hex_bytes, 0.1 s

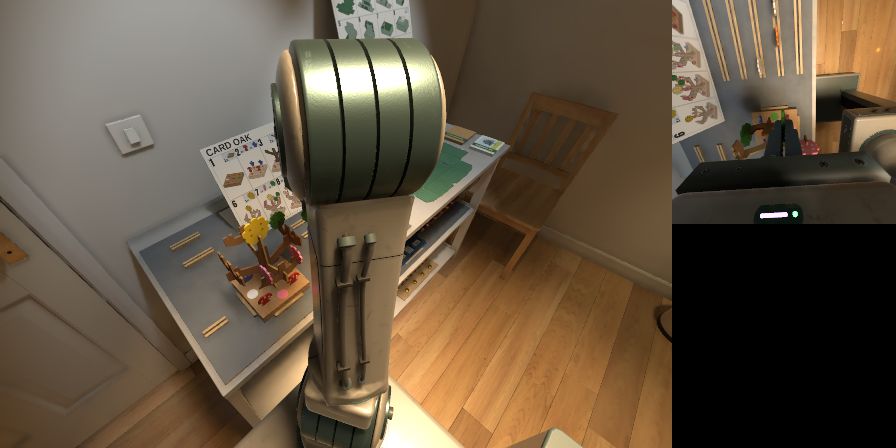R -64 441 503, 0 100 1, 70 0 -71, 3. Base. Camera 684, 0 70 71, 100 0 0

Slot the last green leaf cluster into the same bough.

772804838800800800FFF800800800
